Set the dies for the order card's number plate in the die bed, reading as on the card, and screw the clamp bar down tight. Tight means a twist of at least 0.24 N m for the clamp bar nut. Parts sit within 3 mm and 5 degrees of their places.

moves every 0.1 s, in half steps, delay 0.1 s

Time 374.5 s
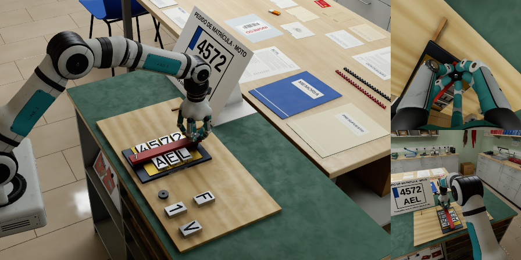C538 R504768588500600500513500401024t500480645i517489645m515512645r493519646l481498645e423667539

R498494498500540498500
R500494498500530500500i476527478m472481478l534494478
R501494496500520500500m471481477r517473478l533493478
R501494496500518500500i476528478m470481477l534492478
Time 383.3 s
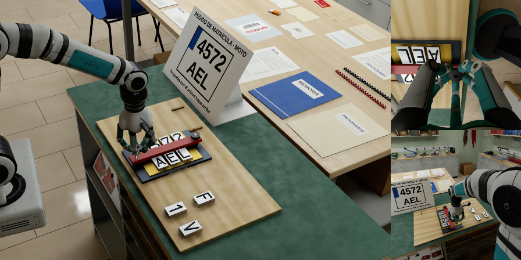C538 R459756558500600499403501524026t500479646i519493646m512517646r487517646l481494646e382641515

R476508528502428500500
R482512519502446500500
R490512510500466500500
R495508505500484500500
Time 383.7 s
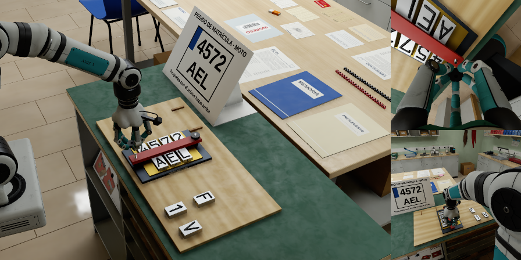C538 R454758563500600500403500476026t500479646i519493646m512517646r487517646l481494646e382642516

R498504500
hold
R499500496502502500500
hold
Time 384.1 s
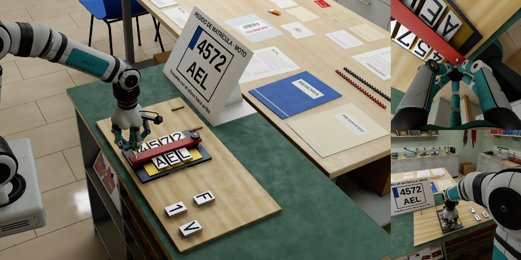C538 R454759564500600500404500472026t500479646i519493646m512517646r487517646l481494646e382642516

R500498498
hold
hold
Rt500513493l515504492
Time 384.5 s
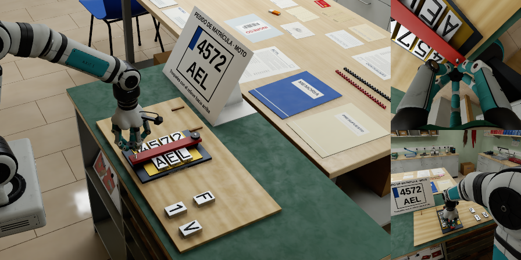C538 R454759564500600500404500472026t500479646i519493646m512517646r487517646l481494646e382642516

hold
hold
R501506494497496495500
R506514491494492489500
R508516491493494484500
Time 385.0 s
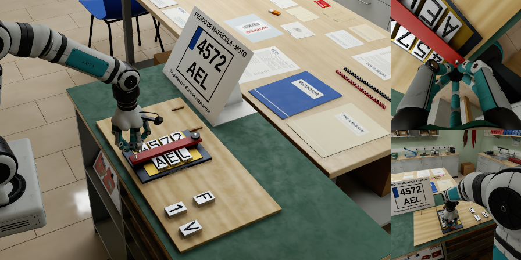C538 R455761563504600498405503469026t500479646i519493646m512517646r487517646l481494646e382642516

R506514491493498484500
R503510494494500487500
R499508496496500491500
R498506498
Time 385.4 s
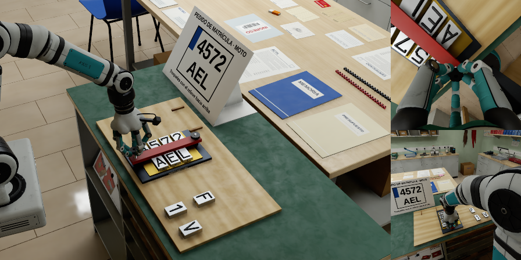C538 R456764562514599494406511468026t500479646i519493646m512517646r487517646l481494646e381642517

R498506498
R501504496
R503500494
R505502495503500507500
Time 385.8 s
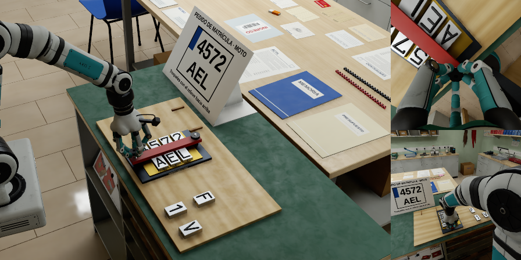C538 R456765562514599494406511468026t500479646i519493646m512517646r487517646l481494646e382642517

R507502495506500513500
R505502495509500516500
R501500496511500518500i486507492m492485491r510485490l514505492
hold
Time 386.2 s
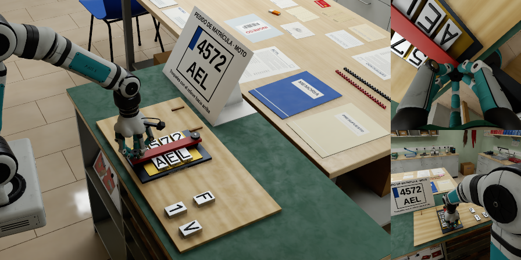C538 R457765562504600498405503468026t500479646i519493646m512517646r487517646l481494646e385642518

R500498498503500505500
hold
hold
R498502498
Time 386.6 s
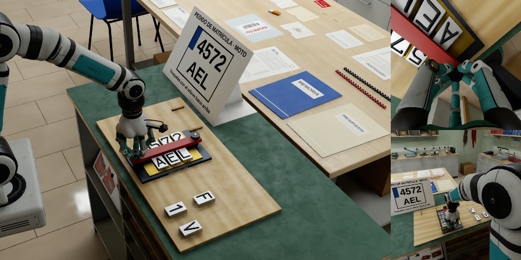C538 R457765562500600501405500468026t500479646i519493646m512517646r487517646l481494646e387643518

R498508498
R498508498
R498504498500508500500
R498502498500544500500
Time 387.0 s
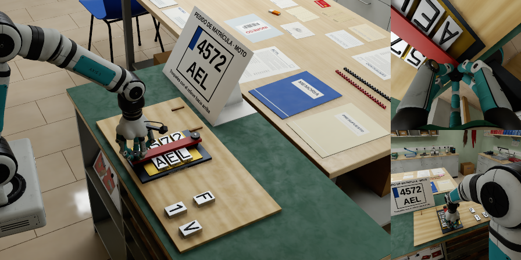C538 R457767562500600500404500471026t500479646i519493646m512516646r487517646l481494646e388643519

R498500498500582500500
R498500498500598500500
R498500498500600500500
R498500498500602500500t499513493m491487491l514503492
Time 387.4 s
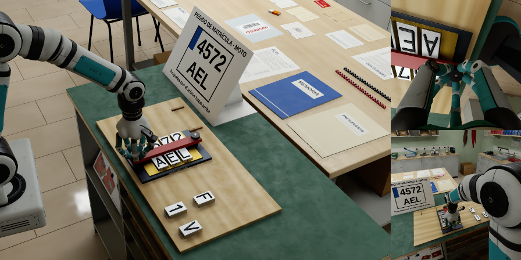C538 R457767562500600500408500538026t500479646i519493646m513516646r487517646l481494646e388643519

R498500498500602500500
R498500498500600500500
R498500498500600500500
R498500498500602500500
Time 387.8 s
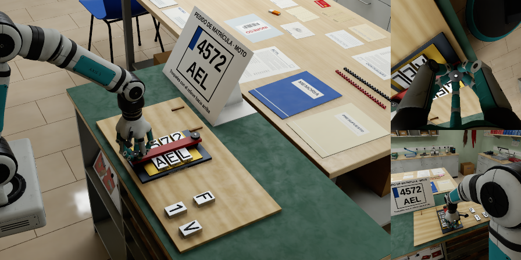C538 R457767562501600500461500592026t500479646i519493646m512516646r487517646l481494646e388643519

R498500498500602500500
R498500498500602500500
R498500498500602500500
R498500498502600500500
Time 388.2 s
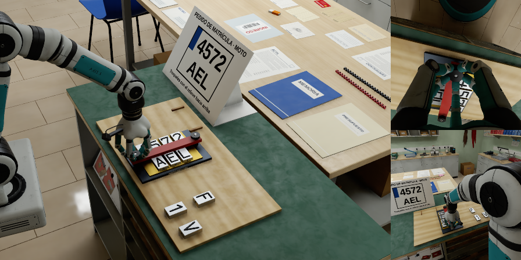C538 R457767562500600499538501593026t500480646i519493646m512516646r487517646l481494646e388643519

R498500498502600500500
R500500498500602500500t499513493i486509491m491487492r509484490l514502493
R500500498500602500500
R498500498500600500500
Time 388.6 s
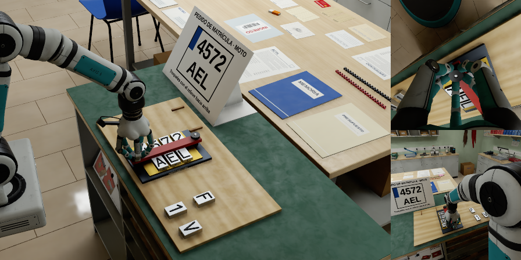C538 R457767562500600499592501540026t500480646i519493646m512517646r487517646l481494646e388643519

R500500498500600500500
R500500498500602500500
R500500498500602498500
R500500498500602498500
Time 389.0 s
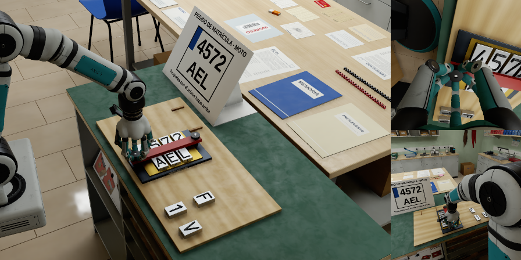C538 R457767562499600499593500464026t500480646i519494646m512517646r487517646l481493646e388643519

R498500498502602498500
R499500496502600500500
R501500496500600500500t499513493i486507492r510485490l513504493
R498500498500602500500
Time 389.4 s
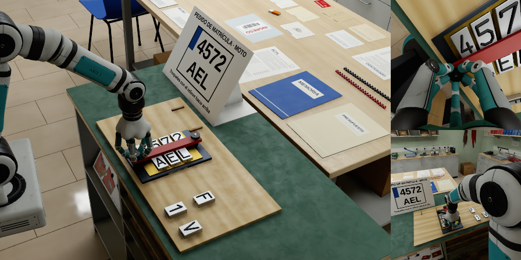C538 R457767562500600500541500409026t500479646i519494646m512517646r487517646l481493646e388643519

R498500498500602500500
R499500496500602500500
R498500498500600500500
R498500498500600500500
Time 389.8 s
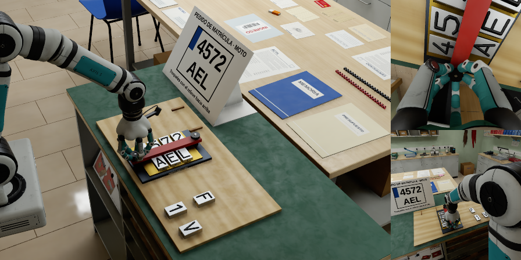C538 R457767562500600500465500406026t500480646i519493646m512517646r487517646l481494646e388643519

R498500498500594500500
R498500498500558500500
R498500498500520500500
hold
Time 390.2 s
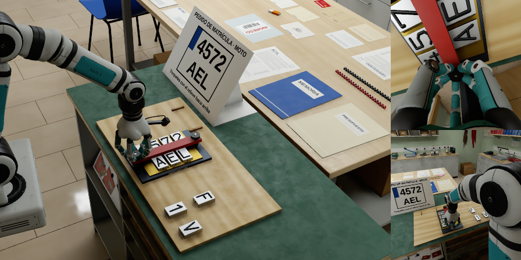C538 R457767562500600501427500431026t500480646i519493646m512517646r487517646l481494646e388643519

hold
R498498498t499510495i489506494m493490494r508488493l510502495
R498496498t500503498i496502498m498496498r503496498l503501498
Rt500499500i501500500m500501500r499500500l499500500
R498496498500492500500
R498496498500456500500m500501500r499500500
R498496498500418498500t500500499i500500499m501500500r500501500l499500500
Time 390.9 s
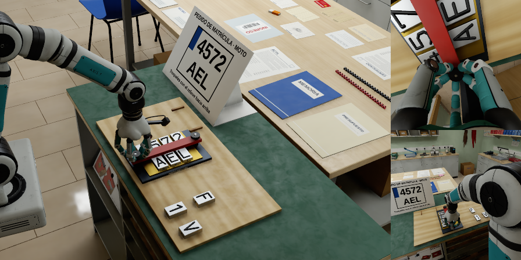C538 R457767562500600500433500426030t500477646i521493646m513519646r486518646l479493646e388643519

R498498498500402498500t500498500i502499500m502502500r499503500l497499500
R499498496500400500500t500496500i504498500m503502500l496499500
R499498496500400502500t500497500m502502499
R500498498500398500500t500498500m501501500
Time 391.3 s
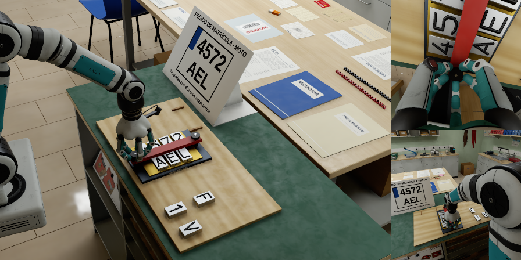C538 R457767562500600500500500400035t500475646i524492646m515521646r485520646l476492646e388643519

R500500498500398500500t500498500i502500500m501501500r499501500l498500500
R498498498500400500500r499502500
R498498498502400500500l499500500
R498498498502398500500m501501500
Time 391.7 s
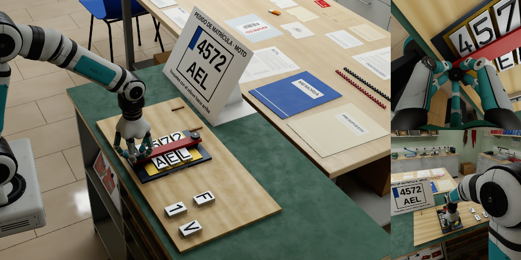C538 R457767562500600500570500429038t500473646i526492646m516522646r484522646l474492646e388643519

R498498498500398500500
R500498498500400500500
R500498498500400500500
R498500498500400500500
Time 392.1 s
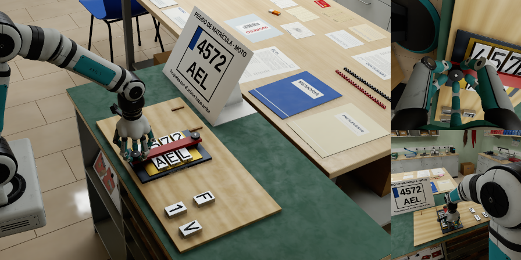C538 R457767562500600500600500499040t500473646i526492646m517522646r484523646l474492646e388643519

R498498498500398500500
R498498498500398500500
R500498498500400500500
R498498498500400500500
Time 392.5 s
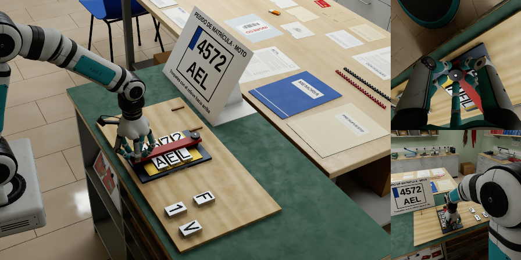C538 R457767562500600500572500570040t500473646i526492646m517522646r484523646l474492646e388643519

R499498496500398500500
R499498496500398500500
R500500498500400500500
R498500498500400500500
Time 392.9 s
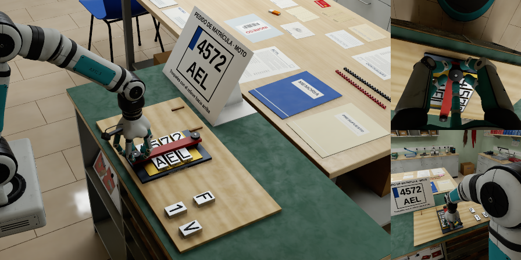C538 R457767562500600500502500600040t500473646i526492646m517522646r484523646l474492646e388643519

R498498498500400500500
R498498498500400500500
R500498498500398500500
R500498498500398500500
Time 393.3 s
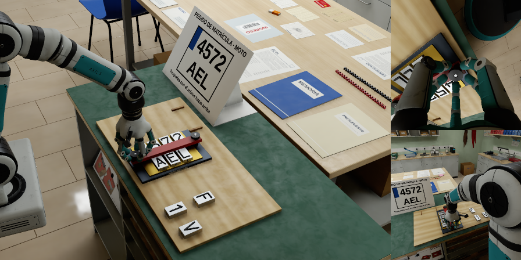C538 R457767562500600499432500573040t500473646i526492646m517522646r484523646l474492646e388643519

R498498498502400500500
R498498498502400500500
R499498496500398500500
R498498498500406500500
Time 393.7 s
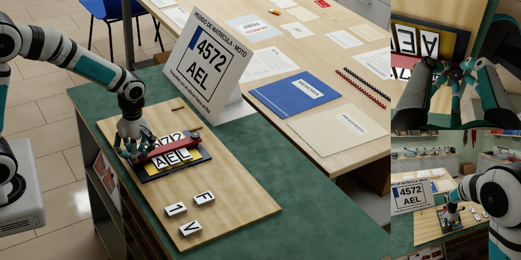C538 R457767562500600500400500504040t500473646i526492646m517522646r484523646l474492646e388643519

R498498498500442500500
hold
hold
hold
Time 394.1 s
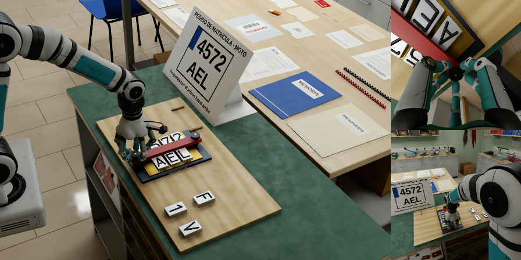C538 R457767562500600500405500469040t500473646i526492646m517522646r484523646l474492646e388643519

R500500498t500502500i498501500m498498500r502498500l502500500
R500502498t500505500i496501500m496495500r503496500l504501500
Rt500503500m498497500
Rt500503500i496501500m497497500r503496500l504501500
R498498498t500503500i496501500m497497500r503496500l504501500
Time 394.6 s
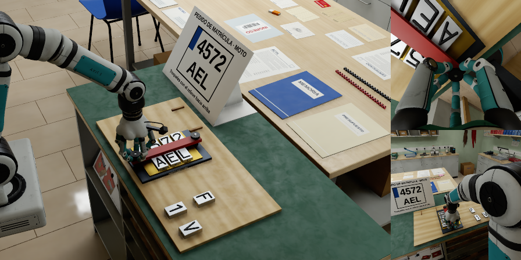C538 R457767562500600500405500469032t500476646i523492646m514519646r486519646l477493646e388643519

R498498498502506498500i496501500m497497500l504501500
R498498498500542498500t500504501i497501500m501500500r500499500l499500500
R498500498500582500500t500501499i496501498m497496498r502496498l504501498
R498500498500598500500t500504497i492503495m494492495r505492495l509503495
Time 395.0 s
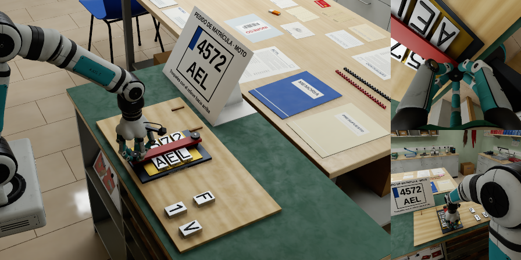C538 R457767562501600500400501491028t500478647i521493647m514518647r487518647l478493647e388643519

R498500498500600500500t500507495i488505493m491489493r508489493l512504494
R498498498500602500500i490505495m491491494
R500498498500602500500i490505495r507490494l510504495
R498498498500600500500
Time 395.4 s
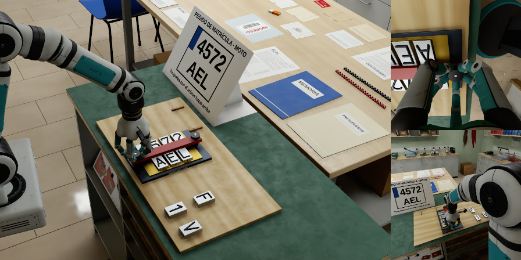C538 R457768562500600499423501564026t500479645i520493646m513517646r488517646l480493646e388643519

R498498498502600500500t500506497
R498498498500602500500
R498498498500602500500
R498498498500602500500
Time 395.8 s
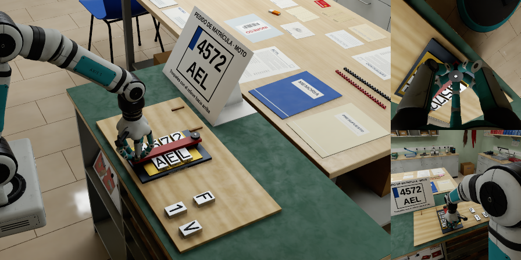C538 R457768562500600499489501599026t500479645i519493646m513517646r488516646l480493646e388643519

R498498498500602500500
R498498498500600500500
R498498498500600500500
R498498498500602500500
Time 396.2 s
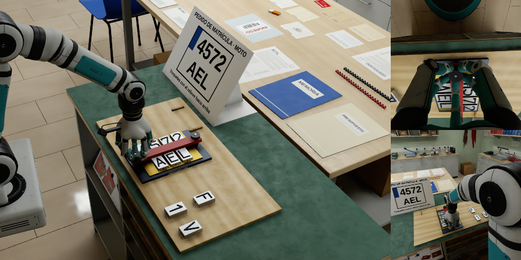C538 R457768562500600499562501578026t500479645i519493646m513517646r488517646l480493646e388643519

R498498498500602500500
R498498498500600498500
R498498498500600498500
R498498498500602500500
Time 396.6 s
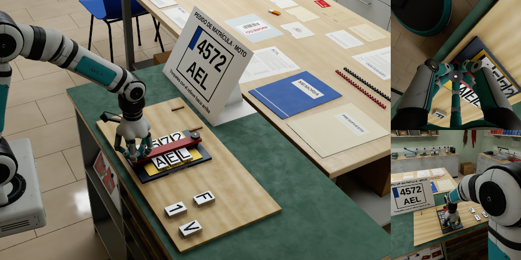C538 R457768562500600500599500512026t500479645i519494646m513517646r488517646l480493646e388643519

R498498498500602500500
R498498498500602500500
R498498498502602500500
R498498498502600500500
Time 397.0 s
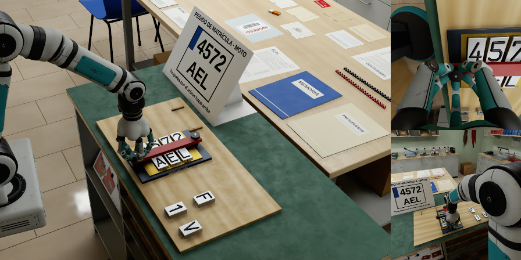C538 R457768562499600500579500438026t500479645i519494646m513517646r488517646l480493646e388643519

R498498498500600500500
R498498498500602500500m491492494l509505495
R498498498500602500500
R498498498500600500500
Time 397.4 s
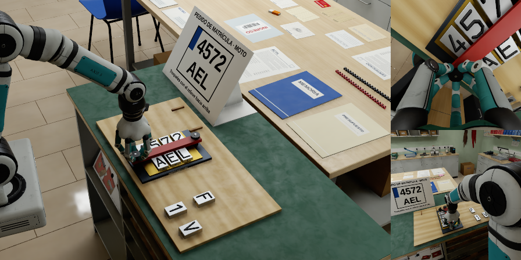C538 R457768562499600500513500401026t500479645i519494646m513517646r488517646l480493646e388643519

R498498498500600500500
R498498498500602500500
R498498498500594500500
R498498498500558500500
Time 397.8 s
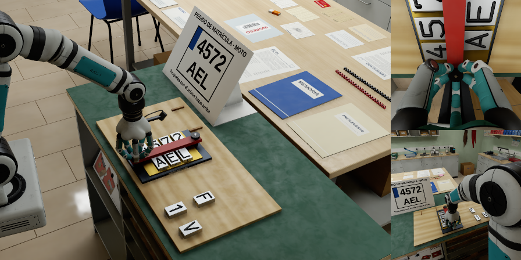C538 R457768562500600501440500420026t500479645i519494646m513517646r488517646l480493646e388643519

hold
hold
hold
R498496498t500503499i495502498m495496498r504495498l505503498
R498494498t500499500i499500500m500499500r501500500l501500500
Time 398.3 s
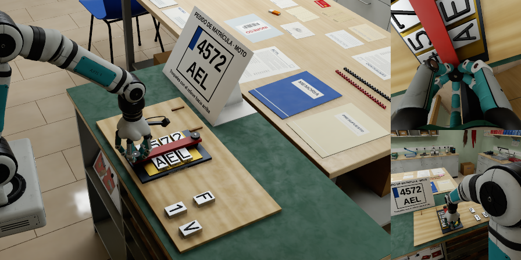C538 R457768562500600500428500431026t500479645i520494646m513517646r488517646l480493646e388643519

R498494498i501500500m500501500r500501500l499500500
R498494498500494498500m500501499r500500499
R498496498500458498500t500499499i501500499m500501499r499500499l499500499
R498498498500418500500r499501499
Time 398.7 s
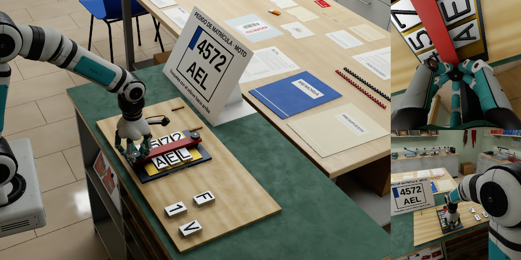C538 R457767562500600500433501426029t500478645i521493646m514519646r487518647l478493646e387643519

R498498498500402500500t500497500i503498500m502502500r498503500l497499500
R500498498500400500500i502498499r498503500l497499500
R498498498500400500500i502499500m502502500
R498498498500398500500t500498501i502499500m501502500r498502500l498500500
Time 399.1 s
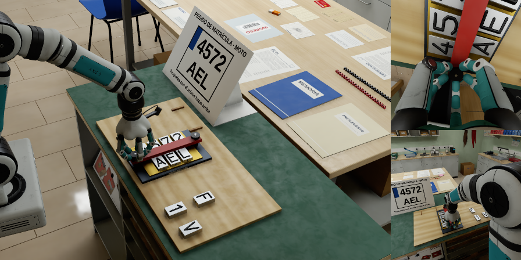C538 R457767562500600500500500400035t500475645i524492646m515520646r485520646l476492646e388643519

R498498498500398500500i502500501
R500498498500400500500t500498501l498500501
R501500496500400500500
R499500496500398500500i501500500
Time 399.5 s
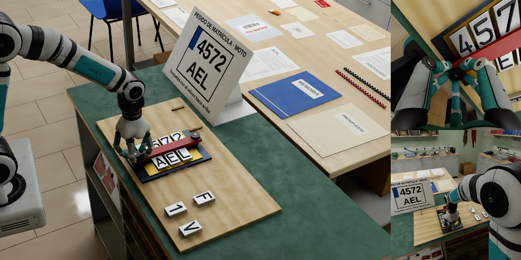C538 R457767562500600500563500422038t500473646i526492646m516522646r484522646l474492646e388643519

R498498498500398500500r500501500
R498498498500400500500
R500498498500400502500
R500498498500400502500
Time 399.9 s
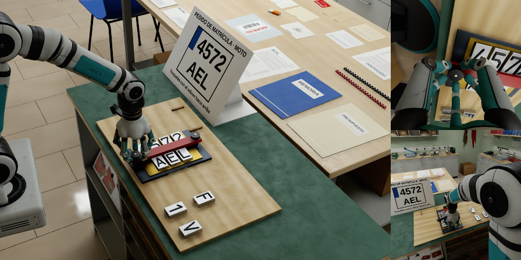C538 R457767562500600500600500499039t500473646i526492646m516522646r484523646l473492647e388643519

R498498498500400500500
R498498498500398500500
R498498498500398500500
R500498498502400500500
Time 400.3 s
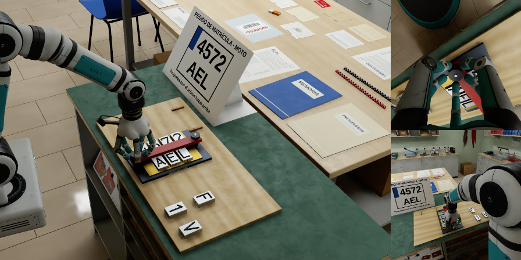C538 R457767562500600499578501562039t500473646i526492646m516522646r484523646l473492647e388643519

R500498498502400500500
R498498498500398500500
R498498498500398500500
R498498498500400500500
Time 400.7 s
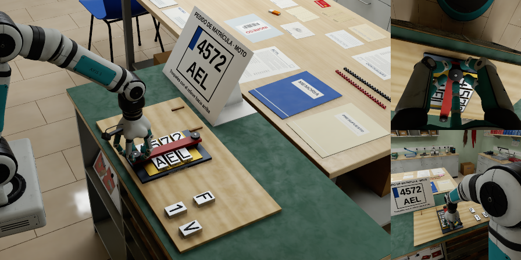C538 R457767562500600500502500600039t500473646i526492646m516522646r484523646l473492647e388643519

R499498496500400500500
R498498498500398500500
R498498498500398500500
R498498498500400500500
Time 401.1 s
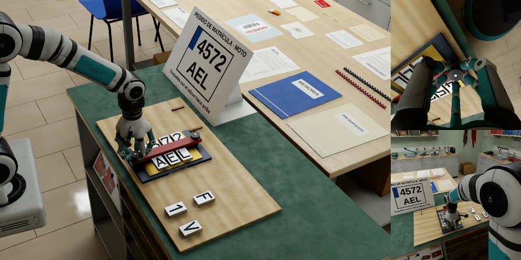C538 R457767562500600499431500573039t500473646i526492646m516522646r484523646l473492647e388643519

R500498498502400500500
R500500498502400500500
R499500496500400498500
R499498496500406498500
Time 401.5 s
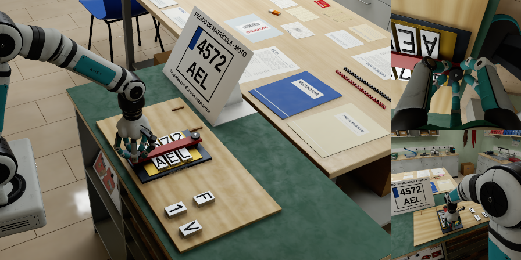C538 R457767562500600500400500504039t500473646i526492646m516522646r484523646l473492647e388643519

R498498498500442500500
R498498498500480500500
hold
hold
